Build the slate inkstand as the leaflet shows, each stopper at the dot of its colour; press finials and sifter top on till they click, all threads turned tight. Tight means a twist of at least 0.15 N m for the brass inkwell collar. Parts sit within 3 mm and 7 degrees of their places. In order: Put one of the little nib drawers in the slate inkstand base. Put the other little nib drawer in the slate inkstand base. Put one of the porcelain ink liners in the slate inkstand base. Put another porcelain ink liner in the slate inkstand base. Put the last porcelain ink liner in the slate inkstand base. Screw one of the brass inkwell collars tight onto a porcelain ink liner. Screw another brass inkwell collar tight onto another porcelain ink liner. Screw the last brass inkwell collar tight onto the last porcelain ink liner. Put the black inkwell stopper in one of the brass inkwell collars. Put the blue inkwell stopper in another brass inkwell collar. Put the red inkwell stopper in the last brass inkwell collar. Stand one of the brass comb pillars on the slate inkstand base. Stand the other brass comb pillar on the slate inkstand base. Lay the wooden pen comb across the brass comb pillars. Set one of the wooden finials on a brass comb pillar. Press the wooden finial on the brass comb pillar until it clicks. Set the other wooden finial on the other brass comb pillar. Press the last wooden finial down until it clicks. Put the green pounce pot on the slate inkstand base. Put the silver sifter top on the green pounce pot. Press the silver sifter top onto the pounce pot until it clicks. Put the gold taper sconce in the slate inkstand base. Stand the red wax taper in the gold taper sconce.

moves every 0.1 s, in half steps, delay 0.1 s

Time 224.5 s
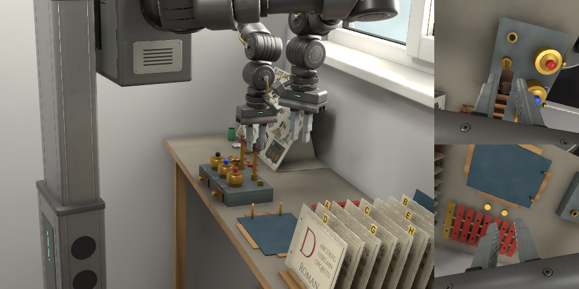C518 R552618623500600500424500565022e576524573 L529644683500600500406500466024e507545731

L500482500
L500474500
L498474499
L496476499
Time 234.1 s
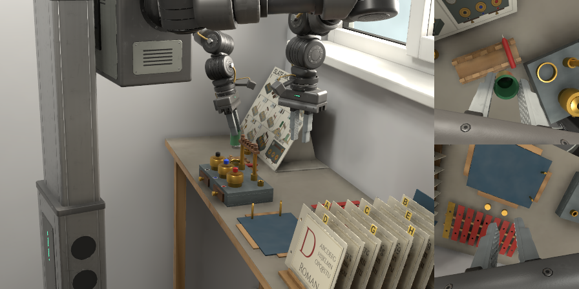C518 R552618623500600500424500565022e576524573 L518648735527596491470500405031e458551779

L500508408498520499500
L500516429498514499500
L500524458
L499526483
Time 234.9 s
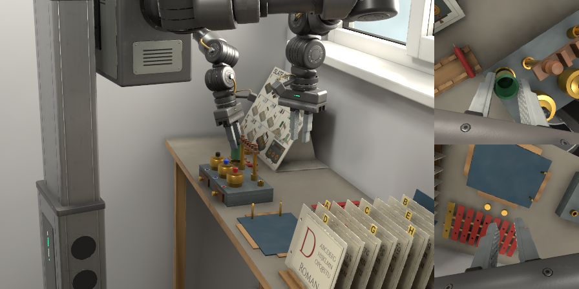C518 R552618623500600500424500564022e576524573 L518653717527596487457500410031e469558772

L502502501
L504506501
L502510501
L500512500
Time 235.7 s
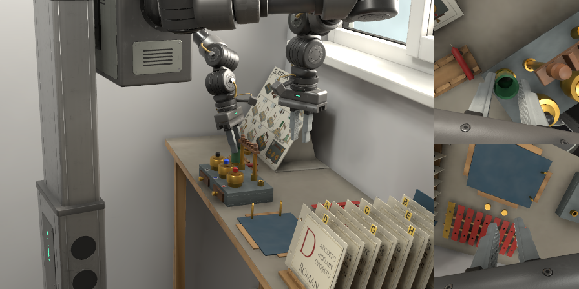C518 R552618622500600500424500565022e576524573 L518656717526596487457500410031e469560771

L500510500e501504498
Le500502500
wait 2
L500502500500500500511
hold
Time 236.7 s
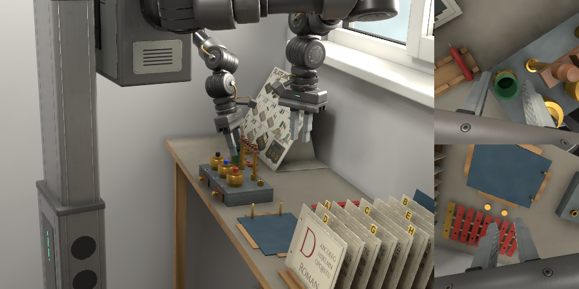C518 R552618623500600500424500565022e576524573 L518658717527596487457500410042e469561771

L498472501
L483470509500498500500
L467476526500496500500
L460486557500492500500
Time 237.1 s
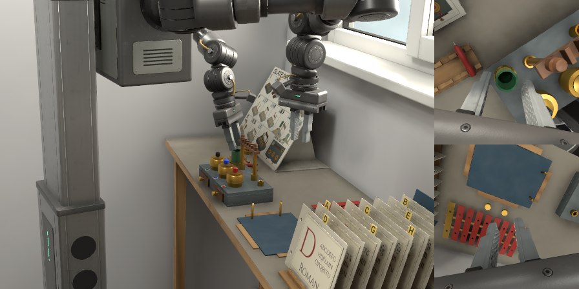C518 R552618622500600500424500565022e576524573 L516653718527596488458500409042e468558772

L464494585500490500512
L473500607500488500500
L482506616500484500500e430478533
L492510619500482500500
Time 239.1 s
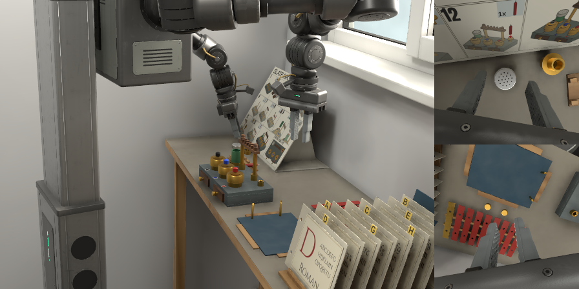C518 R552618623500600500424500564022e576524573 L522666793529596498493500400054e455560778

L501520498
L501532498
L502536499500498500500
L501534498
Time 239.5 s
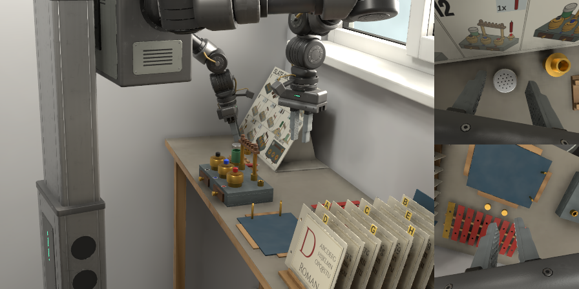C518 R552618623500600500424500565022e576524573 L522670792529596498493500400054e456563777

L500528500
L500520500
L500512500
hold
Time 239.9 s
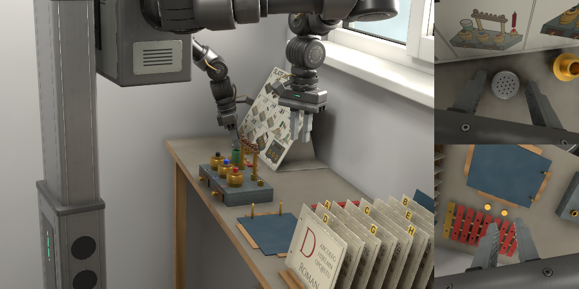C518 R552618623500600500424500565022e576524573 L522676792529596498494500400054e458567774

L500500500
L500500500500500500475
hold
hold
hold
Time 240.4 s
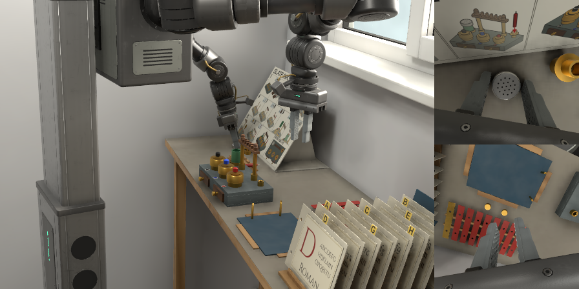C518 R552618623500600500424500565022e576524573 L522676792529596498494500400037e459568774

hold
hold
L498480499500502500490
L499456498
L500428494500504500500
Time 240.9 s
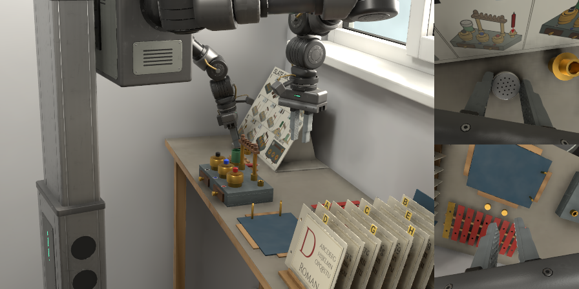C518 R552618623500600500424500565022e576524573 L522674792529596498493500400037e458567774

L498412485500506500500e478430533
L497396468500510500500e469420535
L496392449499512502500
L495406426499516502500
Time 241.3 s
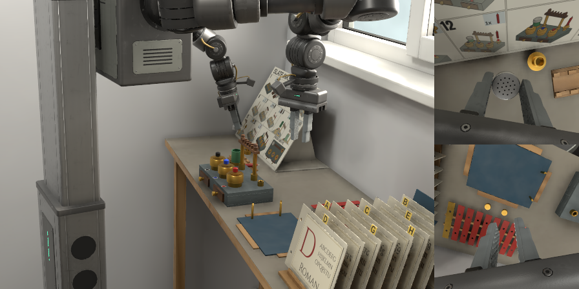C518 R552618623500600500424500565022e576524573 L522655788530595497488501401036e452553781

L495420405498516501500
L494446388498516501500
L494464379499518502500
L493486375499518502500
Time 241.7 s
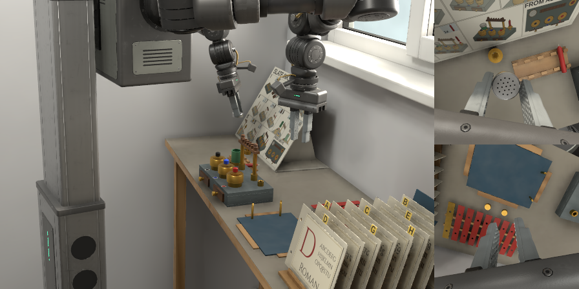C518 R552618623500600500424500565022e576524573 L521640768529596494477500403036e448543784

L494500371498518499500
L494512373498516499500e545512482
L491520374500516500500
L493528381500514500500
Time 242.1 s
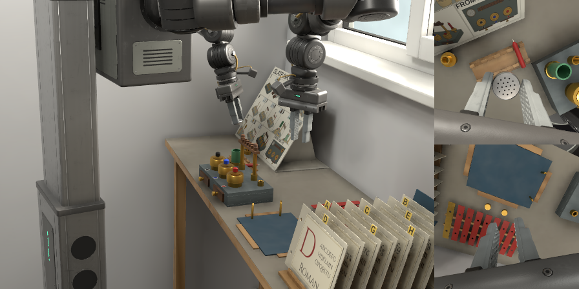C518 R552618623500600500424500565022e576524573 L519641742528596490465500406036e455545782

L493534389498512499500
L494534407498510499500
L496530428
L496530457500504500500
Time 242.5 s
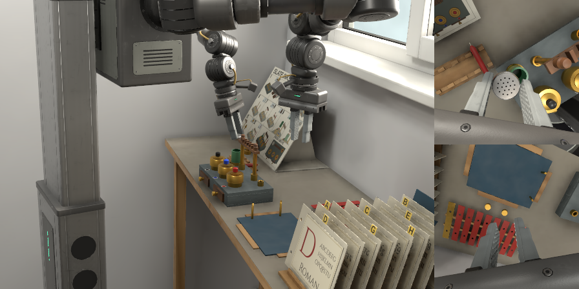C518 R552618622500600500424500565022e576524573 L518647721527596488458500409036e466552775

L497526480
L499516496
hold
hold
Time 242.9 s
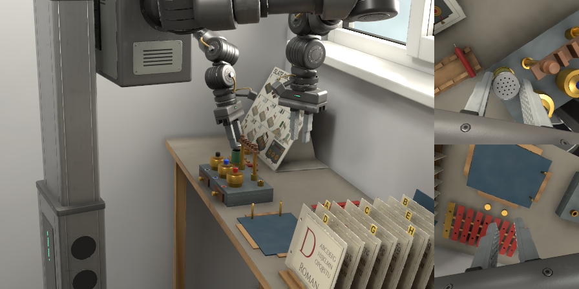C518 R552618623500600500424500564022e576524573 L518652717527596487457500410036e469556772

hold
L502502501
L504506501
L502508501
L502510501
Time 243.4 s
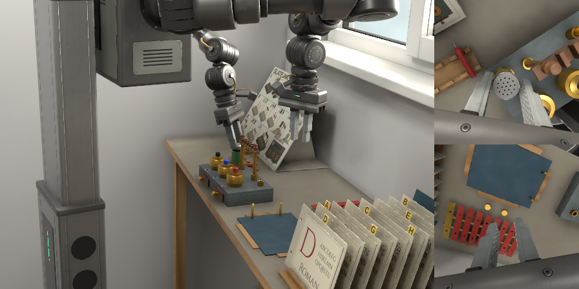C518 R552618622500600500424500565022e576524573 L518652717527596487457500410036e469557772

L500510500
L500510500
L498512499
L500516500
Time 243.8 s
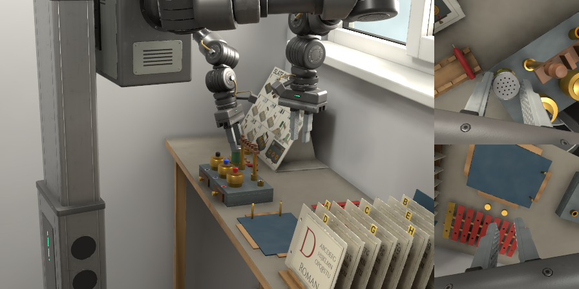C518 R552618623500600500424500565022e576524573 L518654717527596487457500410036e469558772

L500512500
hold
hold
hold
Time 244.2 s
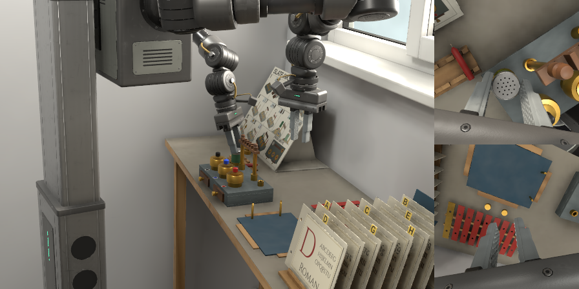C518 R552618622500600500424500565022e576524573 L518656717527595487457500410036e469560771

L500502500500500500511
hold
hold
hold
L500496500
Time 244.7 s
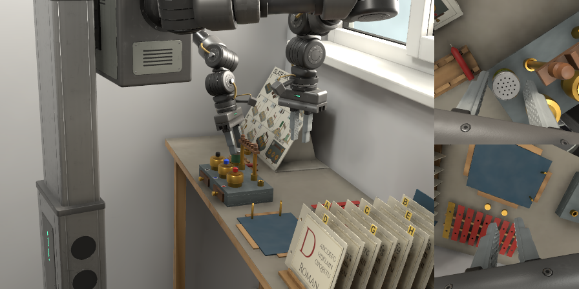C518 R552618623500600500424500565022e576524573 L518657717527595487457500410047e469560771

L500492500
L500486500
L500484500
L500484500
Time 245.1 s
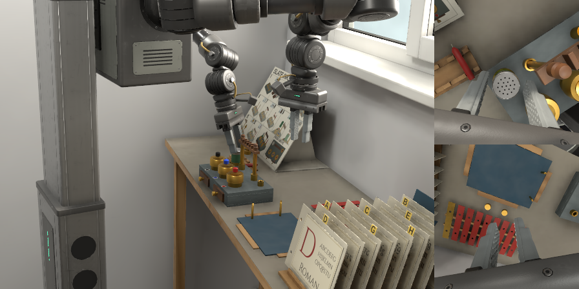C518 R552618622500600500424500565022e576524573 L518655717527595487457500410047e469559771

L500488500
L498494499504500507500
L496500501510500522500e558474467
L498502501517500534500
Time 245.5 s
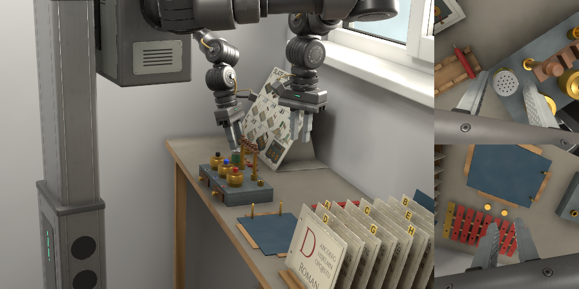C518 R552618623500600500424500565022e576524573 L518653717525596488457500410047e470557771

L498502501520500539500
L498502501516498532460
L498500501508498517460
L496500501503500505460
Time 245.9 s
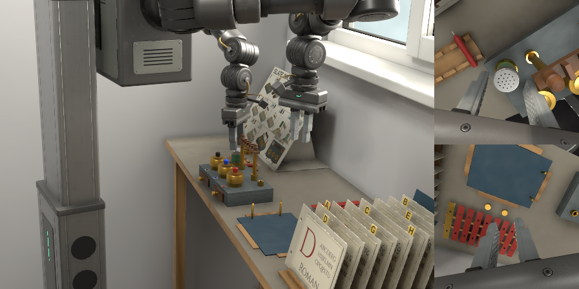C518 R553618622500600500424500565022e576524573 L518653717502600499457500410047e486552760

L495500503500500500460
L498500501500500500468
hold
hold
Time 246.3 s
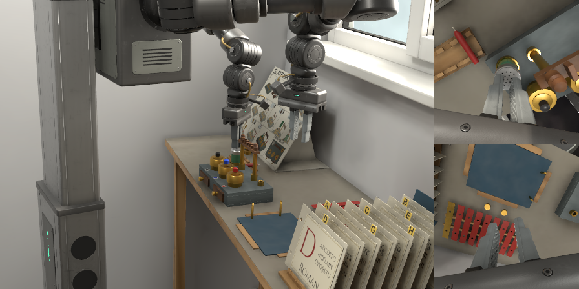C518 R552618623500600500424500565022e576524573 L517653718500600500458500409003e487552759

hold
L500504500
L500510500
L500516500
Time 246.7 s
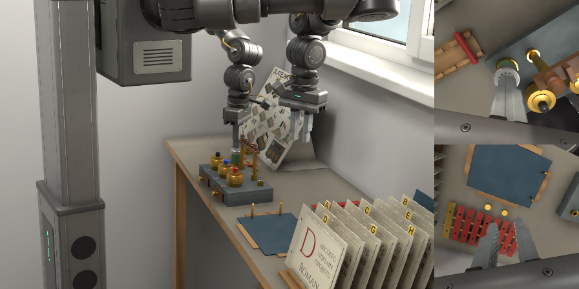C518 R552618622500600500424500565022e576524573 L517654717500600500457500409000e487552759

L500516500
L500518500
L500526500
L500532500
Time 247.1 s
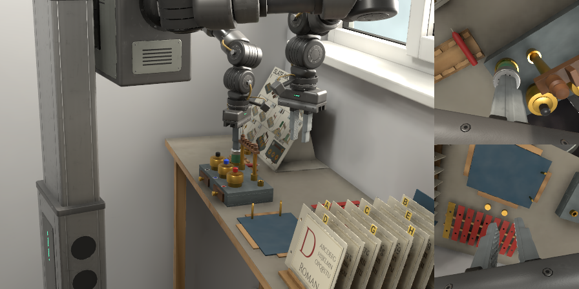C518 R552618622500600500424500565022e576524573 L517655717500600500458500409000e487553759

L499540502
L499544502
hold
L505504504499500502510
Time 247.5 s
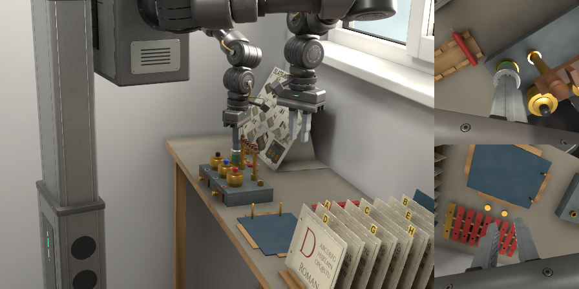C518 R551617622501600500424500564022e576524573 L517655717501600501457501409000e487554758

L507504504499500502505
L507506504
hold
hold
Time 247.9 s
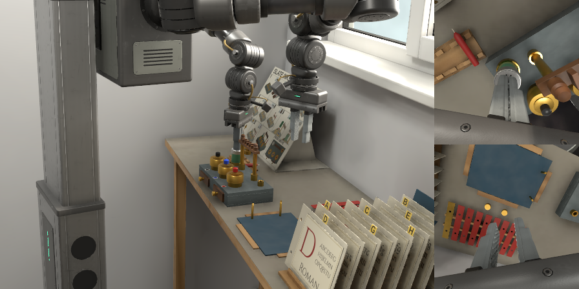C518 R552618623500600500424500564022e576524573 L518655718499600500457500410000e487553758

hold
L504502501
hold
L501500502
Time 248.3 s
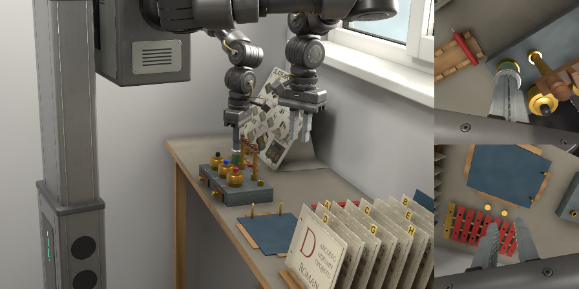C518 R552618622500600500424500565022e576524573 L518655717499600500457500410000e487553758

hold
L501494504501498498500
L503484509501496498500
L507480525501488498500
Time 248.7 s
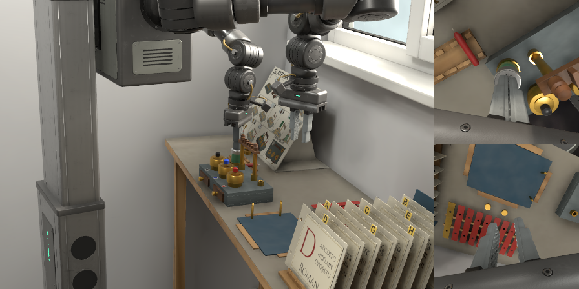C518 R552618622500600500424500565022e576524573 L518654718500600500458500409000e487553759

L510484545500478500535
L512490564500466500500
L514494573500456500500
L514496579500448500500
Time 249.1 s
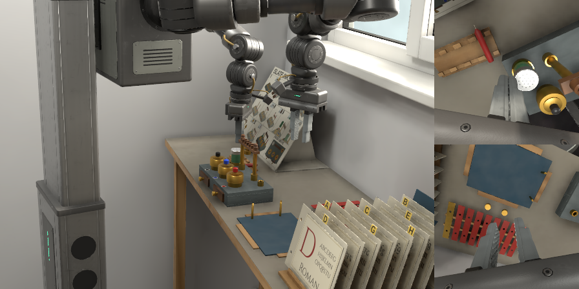C518 R552618622500600500424500565022e576524573 L520651726500600500471500404001e484550763

L517496578501444498500
L518498574501442498500
L514500571500442500500
L514502571500442500500
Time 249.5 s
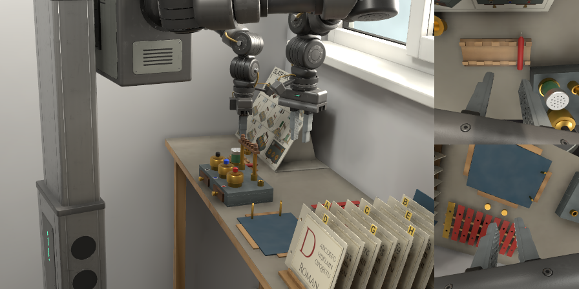C518 R552618623500600500424500565022e576524573 L523650742500600501510501400035e478550768

L514504571501442498500
L514506573501442498500
L515508575500442500500
L516510573500446500500
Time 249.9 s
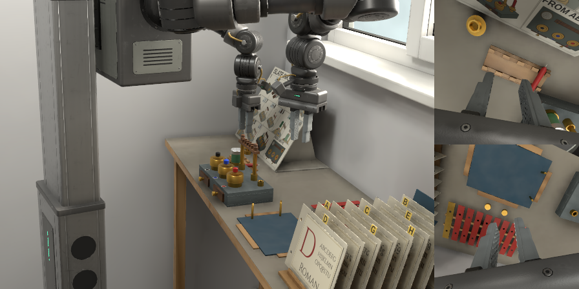C518 R552618623500600500424500565022e576524573 L526651757500600500550500413035e474552770

L514516571502450501500
L513522562502458499500
L512528551501468498500
L507530533501480498500
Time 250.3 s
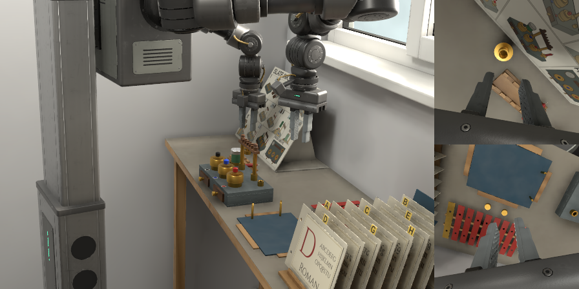C518 R552618623500600500424500565022e576524573 L529654771500600501577500436035e476555768

L504528516502490501500
L501518502502496501500
L501508498
hold
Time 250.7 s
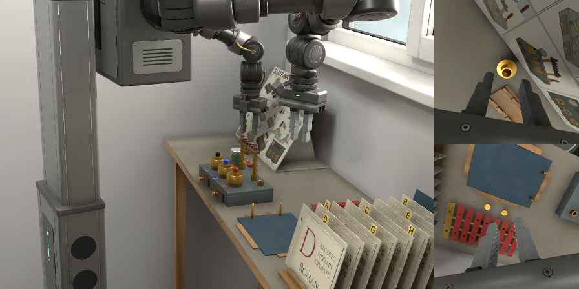C518 R552618623500600500424500565022e576524573 L530660776500600501583501444035e478559764

hold
L500510500
L500522500
L501534498
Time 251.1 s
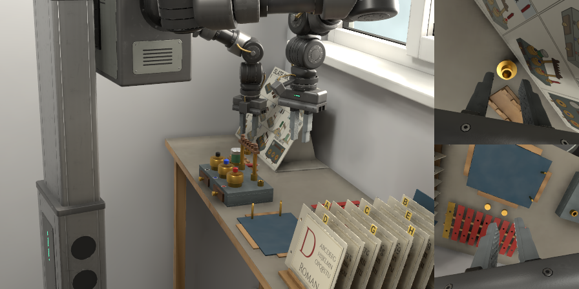C518 R552618623500600500424500565022e576524573 L530661776500600501583501444035e478560764

L500536500
L498534499
L500526500
L501520498
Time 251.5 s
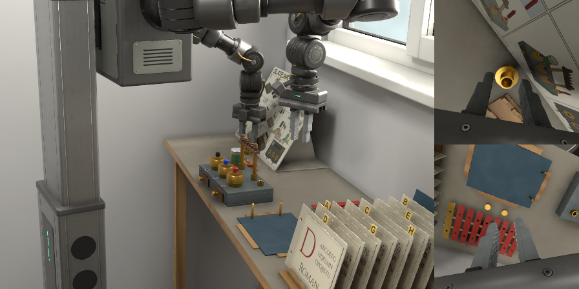C518 R552618622500600500424500565022e576524573 L530668776500600501583501444035e480565761

L500512500
hold
hold
L500500500500498500475
hold
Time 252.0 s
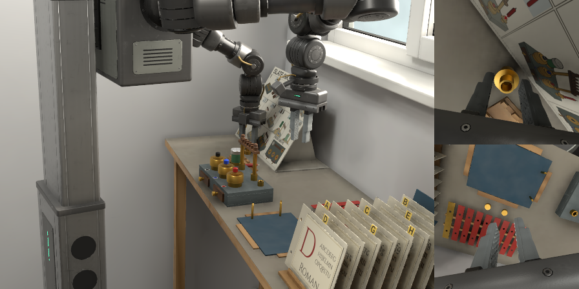C518 R552618623500600500424500565022e576524573 L530670775500600501583501444035e481567759

hold
hold
hold
hold
L500484500
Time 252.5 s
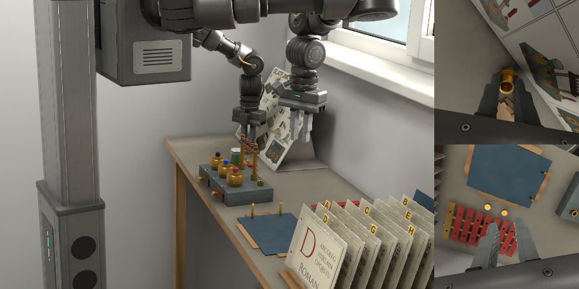C518 R552618623500600500424500565022e576524573 L530670776500600501584501445018e481567759

L501464498
L500448492
L499440477
L500434450e483454530
